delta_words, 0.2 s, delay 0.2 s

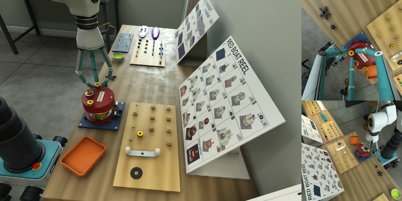R -167 410 524, 0 100 0, 32 0 -95, 26, tips 0 -19 199, 17 10 200, -17 9 199. Base. Camera 530, 4 68 73, 100 -6 0

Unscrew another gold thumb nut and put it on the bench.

R left 1 down 7 near 1 cw 5 close 1i499500500m500500500 B500500500
